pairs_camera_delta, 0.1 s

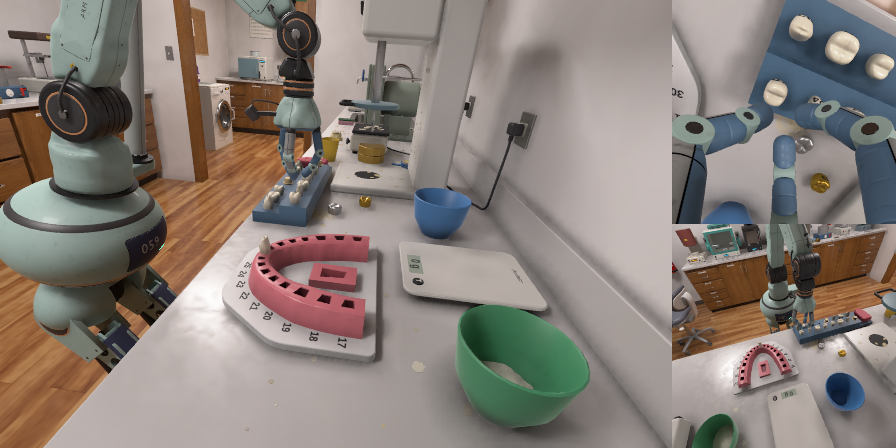R -84 -114 708, -7 91 42, 24 -39 89, 19, tips 0 -18 147, 15 9 146, -15 9 147. Base. Camera 326, 7 -90 -43

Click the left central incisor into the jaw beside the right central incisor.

position x=+4 y=-2 z=+33 rotation rx=+0.6 ry=+2.6 rz=+0.5 thumb thumb_x=+0 thumb_y=+0 thumb_z=+0 index index_x=+0 index_y=+0 index_z=+0 middle middle_x=+0 middle_y=+0 middle_z=+0
